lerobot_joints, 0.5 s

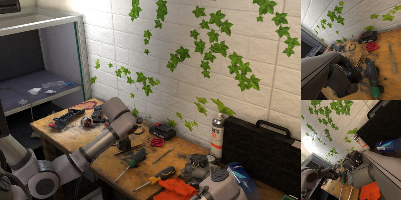R joints 31 -2 78 73 -85 22, 567 -3 853, -47 87 -15, 88 44 -15, 0, tips 28 64 100, 26 108 122, 5 49 116, -11 54 122, -40 102 103. L joints 21 -5 94 -35 -96 52, 524 325 774, -4 -3 -100, -48 -88 4, 36, tips 15 -22 124, 23 -73 125, 5 -72 125, -12 -42 56, -28 -39 51. Torso joints 328. Base. Camera 98 -654 1462, 44 79 -43, 86 -50 -3
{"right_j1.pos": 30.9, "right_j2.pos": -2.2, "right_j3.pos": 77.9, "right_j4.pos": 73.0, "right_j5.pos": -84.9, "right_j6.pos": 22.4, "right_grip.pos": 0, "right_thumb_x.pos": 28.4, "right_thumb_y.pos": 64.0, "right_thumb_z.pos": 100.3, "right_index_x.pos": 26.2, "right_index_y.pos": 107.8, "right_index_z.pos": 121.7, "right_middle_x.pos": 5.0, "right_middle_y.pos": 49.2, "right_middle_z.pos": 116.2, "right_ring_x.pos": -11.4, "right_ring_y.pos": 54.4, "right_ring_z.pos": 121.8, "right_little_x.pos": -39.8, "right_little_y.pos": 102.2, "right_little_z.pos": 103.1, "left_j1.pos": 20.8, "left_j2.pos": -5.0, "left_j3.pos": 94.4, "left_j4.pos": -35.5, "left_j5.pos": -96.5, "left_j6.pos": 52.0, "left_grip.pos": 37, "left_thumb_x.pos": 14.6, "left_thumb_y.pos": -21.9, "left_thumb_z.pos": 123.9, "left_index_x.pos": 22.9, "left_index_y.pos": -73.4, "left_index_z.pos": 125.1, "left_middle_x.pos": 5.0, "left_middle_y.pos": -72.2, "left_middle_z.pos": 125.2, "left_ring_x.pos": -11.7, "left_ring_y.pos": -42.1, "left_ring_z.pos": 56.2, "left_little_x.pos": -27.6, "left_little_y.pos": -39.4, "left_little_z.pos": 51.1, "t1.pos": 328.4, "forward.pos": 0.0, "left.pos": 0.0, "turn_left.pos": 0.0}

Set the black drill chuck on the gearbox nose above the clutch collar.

{"right_j1.pos": 31.0, "right_j2.pos": -2.2, "right_j3.pos": 78.0, "right_j4.pos": 72.8, "right_j5.pos": -84.9, "right_j6.pos": 22.4, "right_grip.pos": 0, "right_thumb_x.pos": 28.6, "right_thumb_y.pos": 83.8, "right_thumb_z.pos": 73.7, "right_index_x.pos": 26.1, "right_index_y.pos": 107.8, "right_index_z.pos": 121.7, "right_middle_x.pos": 5.0, "right_middle_y.pos": 43.5, "right_middle_z.pos": 113.8, "right_ring_x.pos": -11.4, "right_ring_y.pos": 54.3, "right_ring_z.pos": 121.8, "right_little_x.pos": -39.7, "right_little_y.pos": 101.7, "right_little_z.pos": 103.7, "left_j1.pos": 13.7, "left_j2.pos": 3.0, "left_j3.pos": 101.0, "left_j4.pos": -35.2, "left_j5.pos": -105.7, "left_j6.pos": 68.9, "left_grip.pos": 22, "left_thumb_x.pos": 18.2, "left_thumb_y.pos": -54.9, "left_thumb_z.pos": 112.0, "left_index_x.pos": 21.9, "left_index_y.pos": -56.0, "left_index_z.pos": 120.8, "left_middle_x.pos": 5.0, "left_middle_y.pos": -55.5, "left_middle_z.pos": 119.1, "left_ring_x.pos": -11.5, "left_ring_y.pos": -41.3, "left_ring_z.pos": 56.6, "left_little_x.pos": -27.2, "left_little_y.pos": -39.1, "left_little_z.pos": 51.9, "t1.pos": 328.5, "forward.pos": 0.0, "left.pos": 0.0, "turn_left.pos": 0.0}
